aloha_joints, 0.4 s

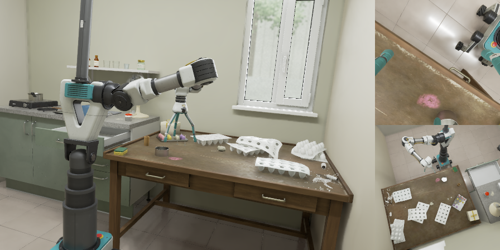R joints 26 112 -25 125 -74 77 114, 332 -395 173, 0 0 -100, 0 100 0, 175, tips 0 -96 200, 83 48 200, -83 48 200. Torso joints 278. Base. Camera -1110 -785 509, 96 23 -17, 24 -97 7
[0.460, 1.963, -0.431, 2.177, -1.292, 1.336, 1.993, 1.00, 0.000, -0.096, 0.200, 0.083, 0.048, 0.200, -0.083, 0.048, 0.200, 0.278, 0.000, 0.000, 0.000]

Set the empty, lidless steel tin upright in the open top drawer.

[0.490, 2.024, -0.451, 2.193, -1.248, 1.302, 1.966, 1.00, 0.000, -0.096, 0.200, 0.083, 0.048, 0.200, -0.083, 0.048, 0.200, 0.260, 0.000, 0.000, 0.000]
